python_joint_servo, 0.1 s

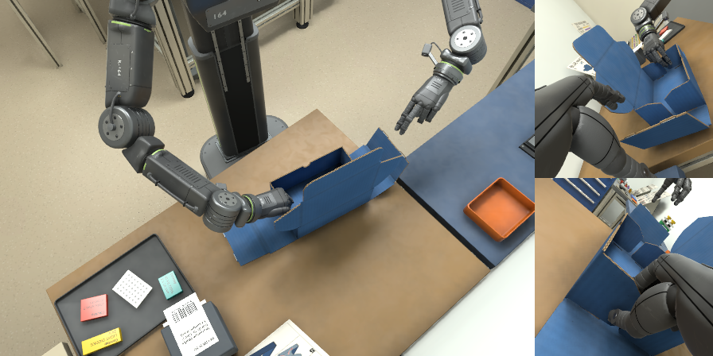R joints 42 35 -52 72 104 -64 -77, 521 -118 34, 1 27 -96, 2 96 27, 0, tips 14 32 104, 19 42 106, 4 43 105, -9 36 47, -18 35 42. L joints 59 66 -73 92 134 -45 -74, 517 236 150, 13 -35 -93, -33 87 -37, 81, tips 13 10 103, 20 -89 104, 5 -89 105, -8 -34 56, -18 -33 50. Torso joints 802. Base. Camera 893 -281 938, -45 17 -88, 45 89 -6
right.servo_j([0.737, 0.608, -0.910, 1.265, 1.809, -1.118, -1.348])
right.gripper.move(0.000)
right.move_thumb(0.014, 0.032, 0.104)
right.move_index(0.019, 0.042, 0.106)
right.move_middle(0.004, 0.043, 0.105)
right.move_ring(-0.009, 0.036, 0.047)
right.move_little(-0.018, 0.035, 0.042)
left.servo_j([1.021, 1.157, -1.270, 1.606, 2.343, -0.787, -1.295])
left.gripper.move(0.081)
left.move_thumb(0.013, 0.010, 0.103)
left.move_index(0.020, -0.089, 0.104)
left.move_middle(0.005, -0.089, 0.105)
left.move_ring(-0.008, -0.034, 0.056)
left.move_little(-0.018, -0.033, 0.050)
torso.move(0.802)
base.move(0.000, 0.000, 0.000)

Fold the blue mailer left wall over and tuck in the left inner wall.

right.servo_j([0.734, 0.605, -0.910, 1.257, 1.811, -1.118, -1.356])
right.move_thumb(0.012, 0.049, 0.097)
right.move_index(0.017, 0.030, 0.101)
right.move_middle(0.004, 0.035, 0.100)
left.servo_j([1.021, 1.156, -1.270, 1.604, 2.343, -0.788, -1.295])
left.move_middle(0.006, -0.089, 0.106)
left.move_ring(-0.008, -0.033, 0.055)
